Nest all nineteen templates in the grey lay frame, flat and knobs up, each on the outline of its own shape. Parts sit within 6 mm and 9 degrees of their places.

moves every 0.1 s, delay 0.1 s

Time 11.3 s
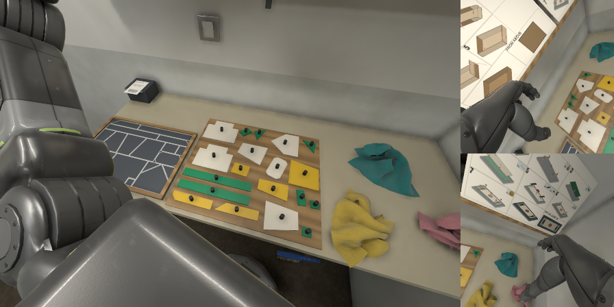C552 R620496323501600500560499580096t515488623i521606624m504606625r487607622l472604602e606499242 L489525376500600501426500433062t515493624i523417626m506414625r490460566l479461560e415530335 E533552

R515499462500506501500 L500558474499521500500t500489500i500512500m500512500
R514499462500506501500 L499558475499520500500t500490500i500511500m500512500
R514499462499506500500 L498558475499520499500t500491500i500506500m500505500
R514499462500507500500 L498558475500520499500t500497500i500503500m500505500
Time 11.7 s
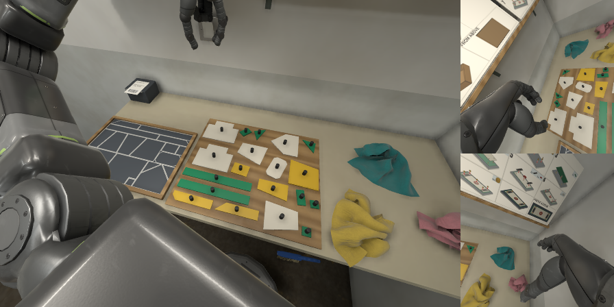C552 R626496309500600501566500575096t515488623i521606624m504606625r487607622l472604602e613501231 L488548366499600500410500456033t515479624i523431626m506429625r490460566l479461560e404542331 E533552

R514499462500507500500 L499557475500520499500t500497500
R514499462500506500500e508500468 L499558475500521500500t500498499i500503499m500503499r500499499l500500499
R515499462500506500500e505498466 L499557475499521500500t501490498i500505499m500505499r500499498l500500498
R515499462500506500500e502497465 L499557475499520500500t500499500i500499500m501501500r500499500l500500499
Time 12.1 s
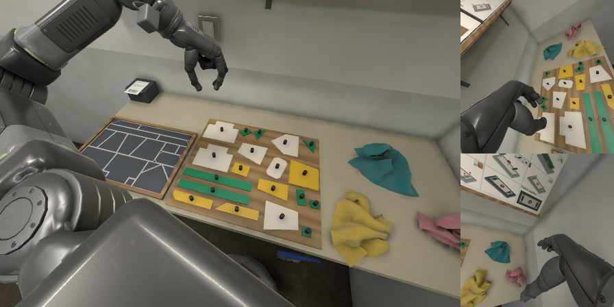C552 R631496296500600500572499569096t515488623i521606624m504606625r487607622l472604602e616501219 L488570357500600501402500481026t515474624i523434625m506432625r490460566l479461560e397549324 E533552

R514499462500506501500e503501469 L499558475500520500500r500500501l500500501
R514499462499506500500 L499559475500520500500l500500501
R514499463499506500500 L499558475500520500500i500499500m500499500
R515500463500507500500 L499558476500520500500
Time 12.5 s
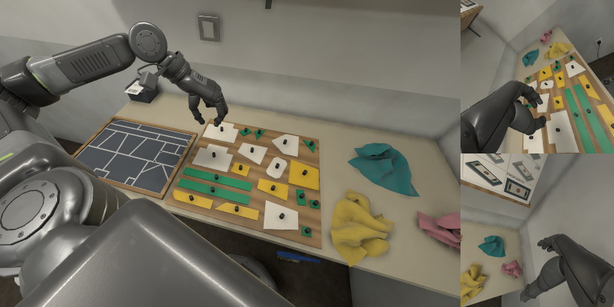C552 R636496282500600500578499563096t515488623i521606624m504606625r487607622l472604602e618502209 L487592348500600500400500507025t515473624i523432625m507433625r490460566l479461560e394552321 E533552

R515500463500507500500 L499558476500521500500
R514500463500507500500 L499558476500521500500
R514499463499506500500 L499558475500521500500
R514499464499506500500 L499556476500520500500
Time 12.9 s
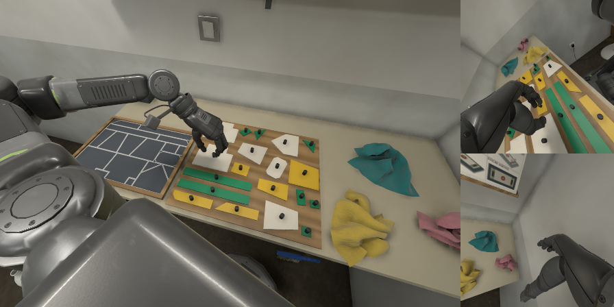C552 R641496268500600501583499556096t515488623i521606624m504606625r487607622l472604602e619506200 L487615339500600500406500534026t515474624i523433625m507433625r490460566l479461560e396554323 E533552

R514499464500506500500 L499549476500520500500e512506515
R513500466500506500500e499505478 L499540478500519499500e513505514
R512500469500505500500e496502478 L499528481500517499500
R510500474499504500500e495500482 L499519484500513500500
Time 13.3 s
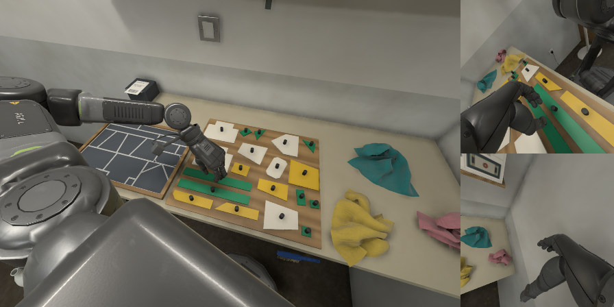C552 R647496253500600501588499548096t515488623i521606624m504606625r487607622l472604602e619508192 L486634329500600500419500559026t515474624i523433625m507433625r490460566l479461560e400556328 E533552

R507499483500503500500e497500489 L499511490500508500500
R503499491 L500507495500504500500
R501499498500501500500
hold
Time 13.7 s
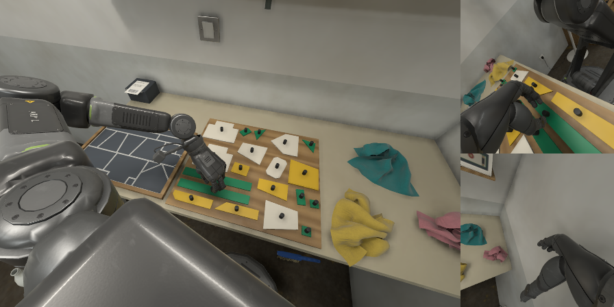C552 R649496248500600501589499546096t515488623i521606624m504606625r487607622l472604602e619508189 L486637327500600500424500565026t515474624i523433625m507433625r490460566l479461560e402558330 E533552

L500500501
hold
hold
L501502503t500495500i500505500m500505500
L501506505
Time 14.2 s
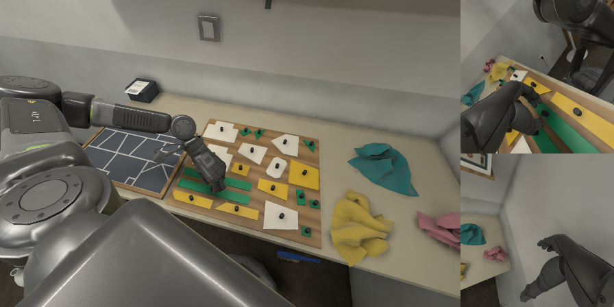C552 R649496248500600500589500546096t515488623i521606624m504606625r487607622l472604602e618508189 L486638327500600500424500565026t515474624i523433625m507433625r490460566l479461560e402558330 E533552

L501511505t500495500i500505500m500505500
L501514502t500496500i500505500m500505500
L500514501t500496500i500505500m500505500
L500512500t500496500i500505500m500505500
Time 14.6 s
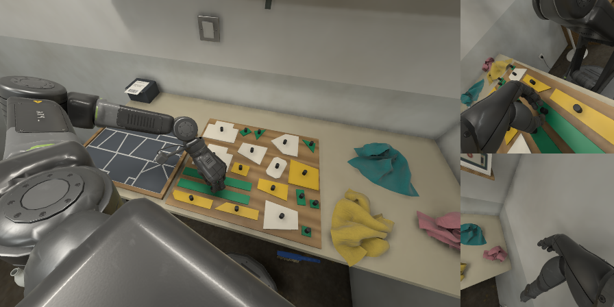C552 R649496248500600500589500546096t515488623i521606624m504606625r487607622l472604602e618508189 L487642328500600500424500565013t515467624i524439625m507440625r490460566l479461560e404559331 E533552

L500507500t500496500i500499500m500505500
Lt500501500m500505500
Lt500499500i500501500m499500500
Lt500493498i500505499m499502499r500500499l500500499
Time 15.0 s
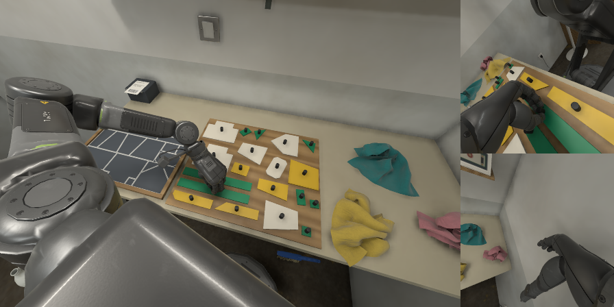C552 R649496248500600500589500546096t515488623i521606624m504606625r487607622l472604602e618508189 L487645328500600500424500565009t515467625i524440626m506445626r490460566l479461560e405560332 E533552

Lt501488496i499507498m500503498r500500497l500500497
Lt500493498i499504499m500502499l501500497
Lt501493498i499505499m500503499r500500497
Lt501492497i499506498m500503498r500500497l501499497
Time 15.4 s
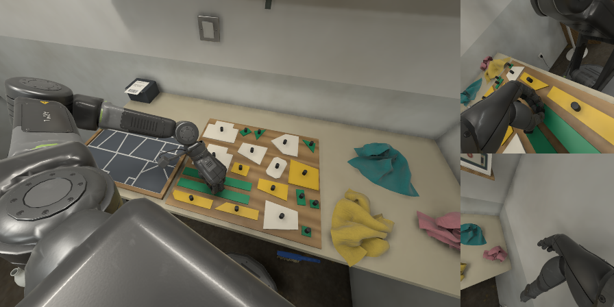C552 R649496248500600500589500546096t515488623i521606624m504606625r487607622l472604602e618508189 L487645328500600500424500565006t515464624i524442626m506445625r490460563l479461557e405560332 E533552

Lt501491497m500504498
L500497501r500500497
L500492501r500500497l500500498
L500485501500499500500l500500498
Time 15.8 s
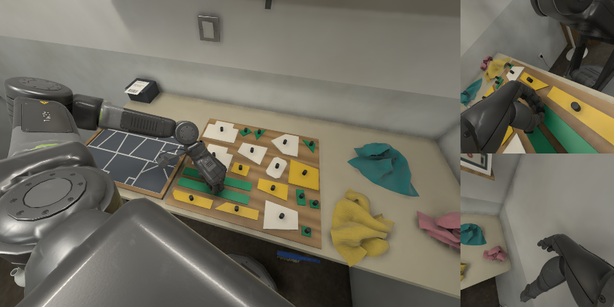C552 R649496248500600500589500546096t515488623i521606624m504606625r487607622l472604602e618508189 L487644328500600500424500565005t515464624i524442625m506445625r491460560l479460554e404559331 E533552

L496476504500495500500r499499497l500500498
L492470509500488500500
L485476518500478500500
L480487524500470501500r500499499l500499499
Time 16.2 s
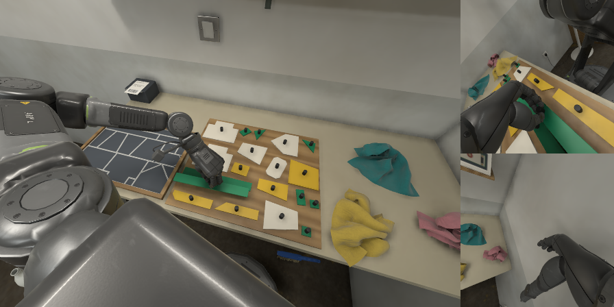C552 R649496248500600500589500546096t515488623i521606624m504606625r487607622l472604602e618508189 L483634333500600500413500549005t515464624i524442625m506445625r490459557l479460552e398556325 E533552

L475496529500464501500
L475498530500463500500
L475499531501463500500r500499499l500499499
L475500531501463500500
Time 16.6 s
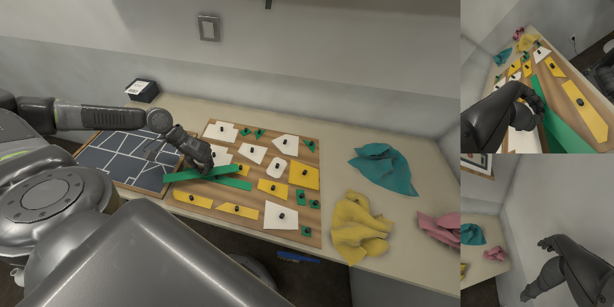C552 R649496248500600500589500546096t515488623i521606624m504606625r487607622l472604602e619508189 L475633342500600500400500509005t515464624i524442625m506445625r490458557l478459551e389553314 E533552

L476500530501463500500
L475499530501462500500t502489497i499507498r500499500
L476499530501462500500t502487496m500504498e491497483
L476499531501463500500m500505498e493500487
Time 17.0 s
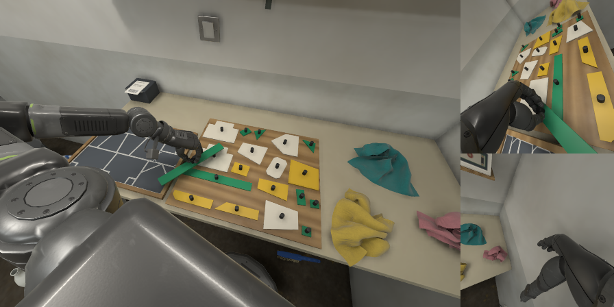C552 R649496248500600501589500546096t515488623i521606624m504606625r487607622l472604602e619508189 L465633354499600501408500461004t515463624i525442626m506445625r490457556l478458550e385551307 E533552

L476499531501463500500t502487496i498509497e494504490
L475499531501462500500
L475500530500462500500
L475500531501462501500
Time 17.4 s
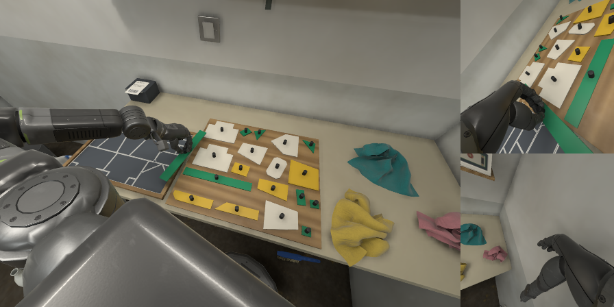C552 R649496248500600501589499546096t515488623i521606624m504606625r487607622l472604602e619508189 L455634365499600501437500422004t515463624i525442626m507446625r490457556l478458550e384552303 E533552

L476499531501462501500
L476499531501462501500
L476499531501462500500
L476499531501462500500
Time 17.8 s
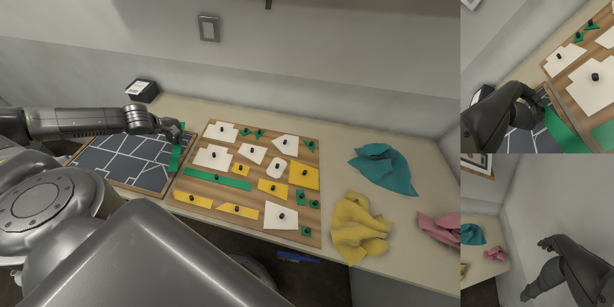C552 R649496248500600501589499546096t515488623i521606624m504606625r487607622l472604602e619508189 L446634377499600501482501402004t515463624i525442626m507446625r490457556l478458550e385554307 E533552

L476500530501462500500
L476500531501462500500
L476499530501463500500
L476499530501462500500
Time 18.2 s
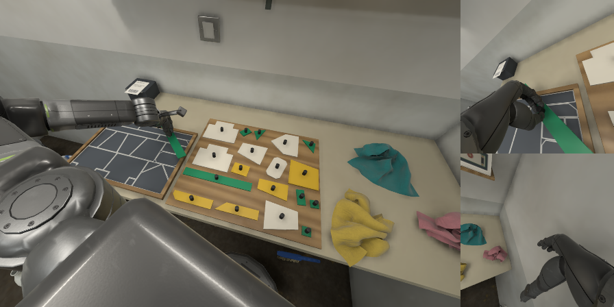C552 R649496248500600500589499546096t515488623i521606624m504606625r487607622l472604602e619508189 L436634388499600502530502405004t515463624i525442626m507446625r490457556l478458550e390554315 E533552

L476500530501462501500t503487496i497510497
L478502529501465501500
L482508523501471500500
L488514516500480500500
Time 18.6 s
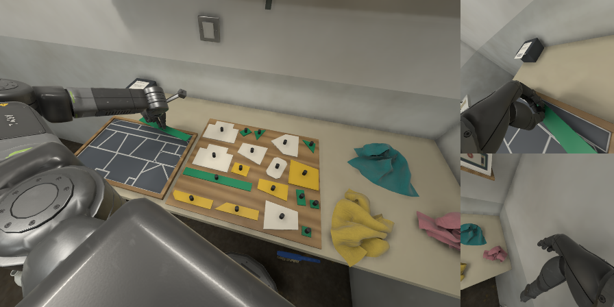C552 R649496248500600500589499546096t515488623i521606624m504606625r487607622l472604602e619508189 L428635398498600502569503428004t516463624i524442626m507446625r490457556l478458550e398555325 E533552

L494515508500489500500
R501500499 L498512503e508500509
L500506499t501491497i498508497m499502499
L501501499
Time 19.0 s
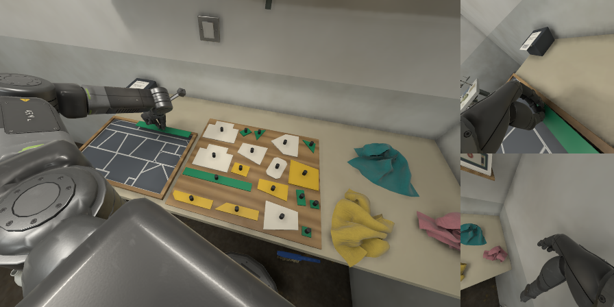C552 R649496248500600500589500546096t515488623i521606624m504606625r487607622l472604602e619508189 L426640400498600502576503435004t516463624i524442626m506446625r490457556l478458550e401555329 E533552

hold
L500499500t502491497
hold
L500500498501499500500
L501501495502498500500
L501501493
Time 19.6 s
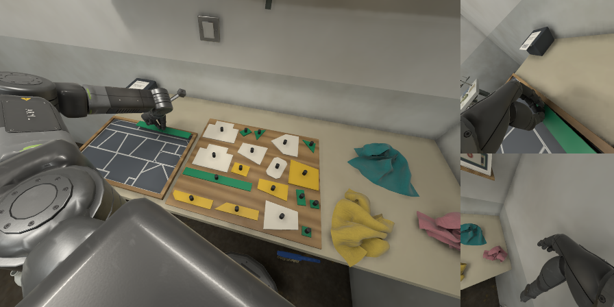C552 R649496248500600500589500546096t515488623i521606624m504606625r487607622l472604602e619508189 L426640400498600503576504435004t515464624i524442626m506446625r490457556l478458550e401555328 E533552

L501500496501499500500
hold
hold
hold
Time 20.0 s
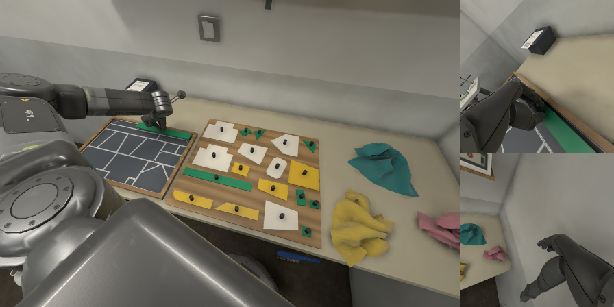C552 R649496248500600500589500546096t515488623i521606624m504606625r487607622l472604602e619508189 L426640399498600504577504436004t515464624i524442626m506446625r490457556l478458550e401556328 E533552

hold
hold
L501498499
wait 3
L500503501500500499500
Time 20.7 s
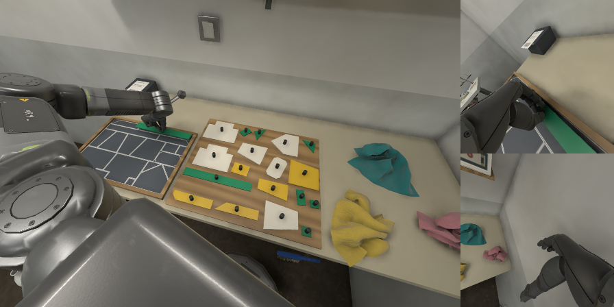C552 R649496248500600500589500546096t515488623i521606624m504606625r487607622l472604602e619508189 L426640399498600504577504436004t515464624i524442626m506446625r490457556l478458550e401555328 E533552

L500507502
L500509501
L501508501
L501506500
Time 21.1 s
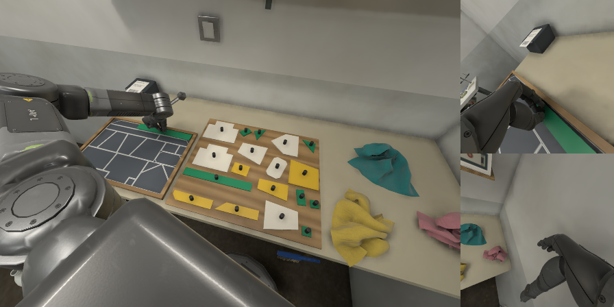C552 R649496248500600500589500546096t515488623i521606624m504606625r487607622l472604602e619508189 L426643399499600504577504436004t515464624i524442626m506446625r490457556l478458550e402556329 E533552

L502504501
L502501501
L503500502t502490497i498509496
Lt502489496
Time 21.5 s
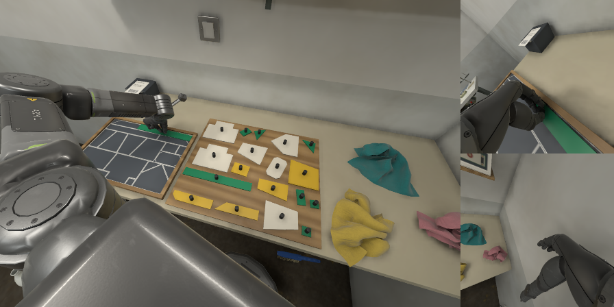C552 R649496248500600500589499546096t515488623i521606624m504606625r487607622l472604602e619508189 L427644400499600504577504436004t515464624i524442626m506446625r490457556l478458550e403556330 E533552

Lt502491498i498508497m500501500
hold
L500500500t502490497
Lt503489496i498510496m500502499
L500498500t503487495i498511496m500503498
L500493500
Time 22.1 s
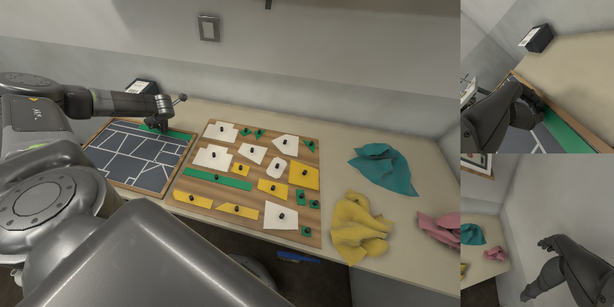C552 R649496248500600500589500546096t515488623i521606624m504606625r487607622l472604602e619508189 L427644400499600504577504436004t515463624i524442625m506446624r490457556l478458550e403556330 E533552

L499489500500499499500t502492498i499509497m501501500
L497487499499498497500
L496492499499497497500
L497499499t502491497i498508497
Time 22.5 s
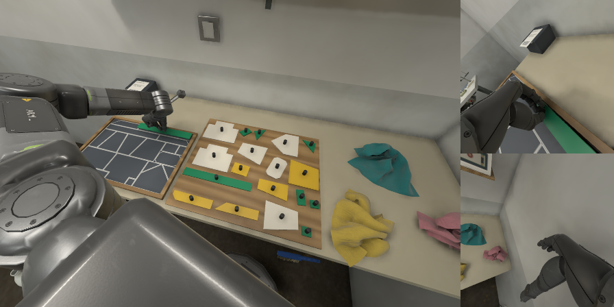C552 R649496248500600500589500546096t515488623i521606624m504606625r487607622l472604602e619508189 L426641399501600503578501438005t515464624i525443625m507446625r490457556l478458550e401556328 E533552

L499505500
L500508500
L501507501
L501505501
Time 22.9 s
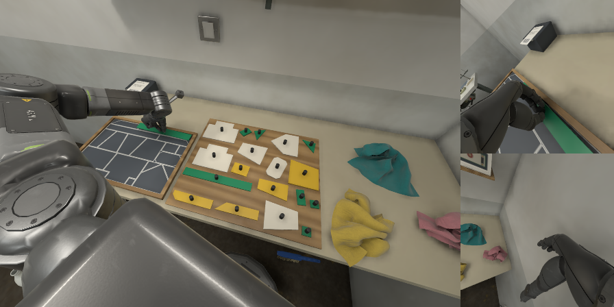C552 R649496248500600500589500546096t515488623i521606624m504606625r487607622l472604602e619508189 L426643399502600503579501439005t515464624i525443625m507446625r490457556l478458550e401556329 E533552

L502503501
L503502501t502489496
L503502502t503487496i497508497m499502499
Lt503486496i497509497m499503499
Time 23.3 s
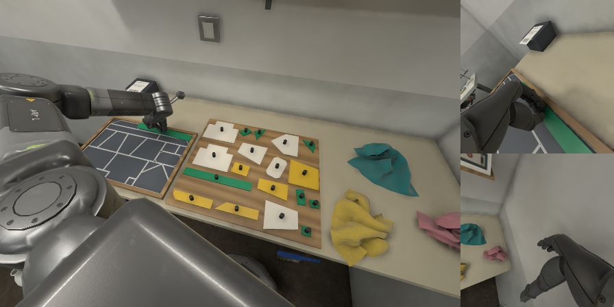C552 R649496248500600501589499546096t515488623i521606624m504606625r487607622l472604602e619508189 L426644400501600504579501439004t515464624i524443625m506446625r490457556l478458550e402556330 E533552

hold
Lt503489497m500502500
Lt502492498i498509497m501501500
Lt502493498i499507498
L501500499t501497499i500502499m500500499
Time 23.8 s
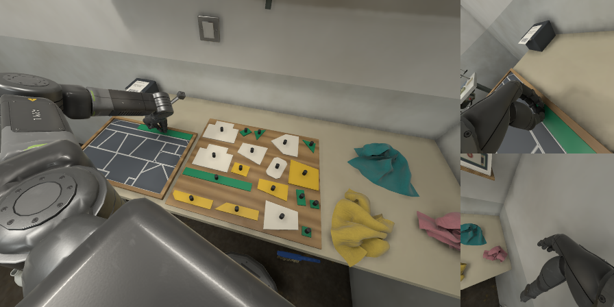C552 R649496248500600500589500546096t515488623i521606624m504606625r487607622l472604602e619508189 L426644400502600503579501439005t515464624i524442626m506446625r490457556l478458550e402556330 E533552

L501501500t500500499i500499500m499500500
Lt500501500i499499500m499499500
L500500500t500502500i499498500m500498500
Lt500502500i500498500m500497500
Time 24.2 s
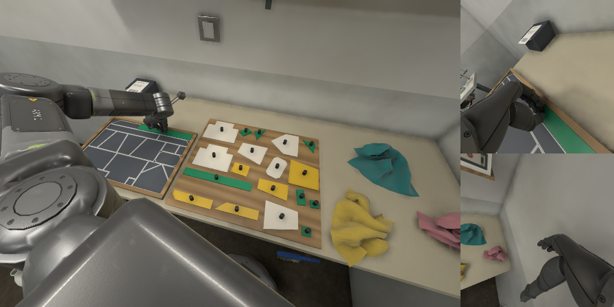C552 R649496248500600500589500546096t515488623i521606624m504606625r487607622l472604602e619508189 L426644400502600503579501439008t515466624i524440626m505445625r490457556l478458550e403557330 E533552

L500499500t500505500i500495499m500491500r500501501l500501501
L501494499t500508500i500492499m500488500r500500503l501503503
L504486497500501500500t500506500i500494500r500501504l500501504
L516477488500503500500m501495500r500503505l500501503
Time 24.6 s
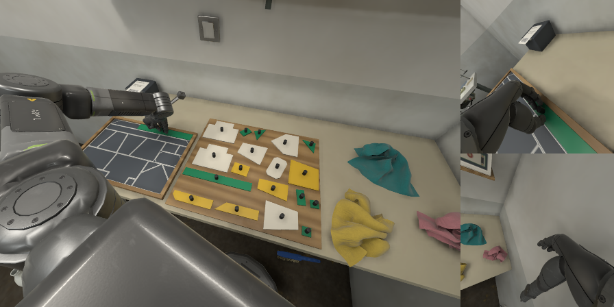C552 R649496248500600500589500546096t515488623i521606624m504606625r487607622l472604602e619508189 L427643400502600503579501438024t515473624i524433625m506434625r490458559l478460553e402556329 E533552

L529473478500506500500r500503504l500500505
L546479465500510501500r500502504
L556489457500512501500r500500502l501500504e502498503
L561497451499514501500r500500502e509498510
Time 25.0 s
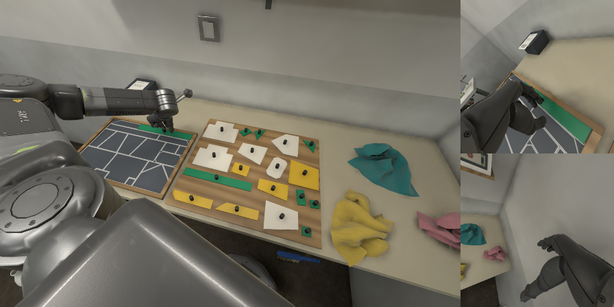C552 R649496248500600500589499546096t515488623i521606624m504606625r487607622l472604602e619508189 L442635389501600504571502430026t515473624i524432626m506432625r490461564l478461558e400555328 E533552

L561499450499514501500r500500502e515499515
L559500448499514501500e521502519
L558501446499513500500r500499501e526505522
L556500444498514500500e533504525
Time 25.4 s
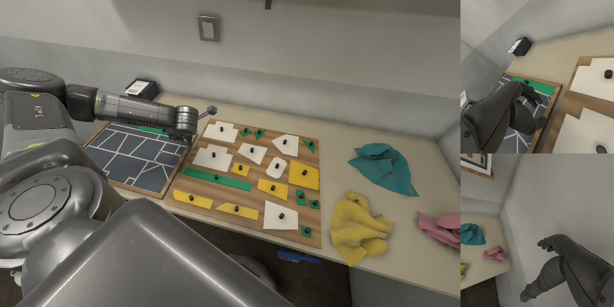C552 R649496248500600500589500546096t515488623i521606624m504606625r487607622l472604602e619508189 L464635369501600503558502418026t515473624i524432626m506432625r490460566l479461559e407556334 E533552

L554500443498514500500
L551500441499514501500
L548500439499514500500
L546500438499514500500e563517525
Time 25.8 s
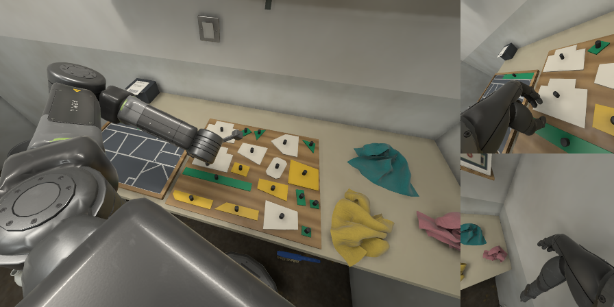C552 R649496248500600500589500546096t515488623i521606624m504606625r487607622l472604602e618509189 L483635347500600502542502409026t515473624i524432626m506432625r490460566l479461559e424560345 E533552

L545500436498513500500e573521521
L543500435499513501500e582527515
L541501436499513500500e584530505
L535504443499512500500e581522499
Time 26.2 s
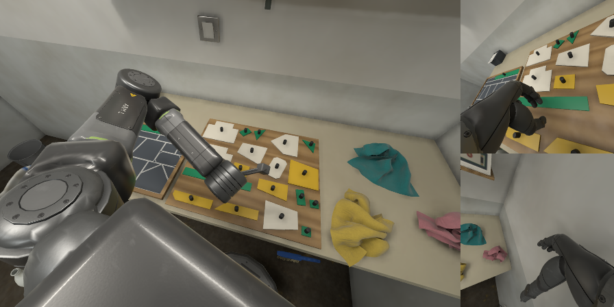C552 R649496248500600500589500546096t515488623i521606624m504606625r487607622l472604602e618509189 L500635323500600501526501403026t515473624i524432626m506432625r490460566l479461559e453569351 E533552

L527508454499510500500e571512494
L516508473e546505494
L507506488499503500500e521502496
L500503498
